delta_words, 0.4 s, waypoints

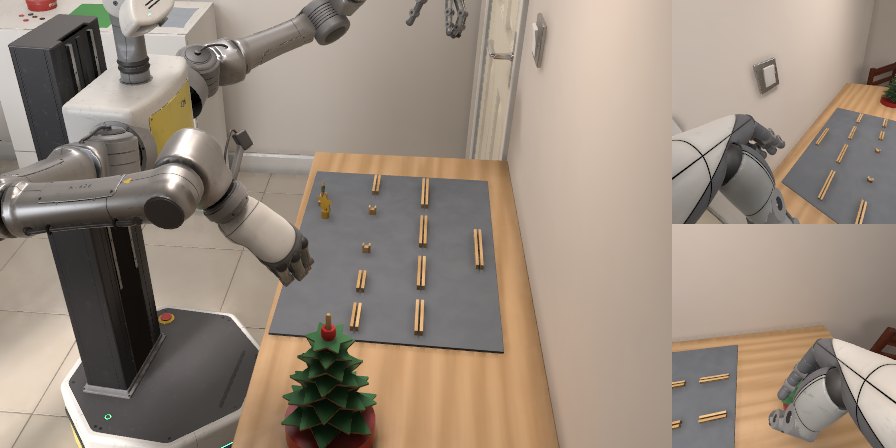R -70 647 873, 15 88 46, 78 18 -60, 6, tips 16 34 135, 17 67 136, 7 47 80, -11 43 71. L 214 543 1654, -28 90 -32, -74 0 67, 104, tips 9 10 133, 25 -112 135, 6 -113 135, -11 -113 131. Base. Camera 893, 0 55 83, 100 1 0

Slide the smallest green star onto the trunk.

R right 1 down 25 away 143 tipaway 5 ccw 13 tipleft 8 close 1t500500500i500500500m500500499r500500500 L right 0i500500500m500500500 B500500500
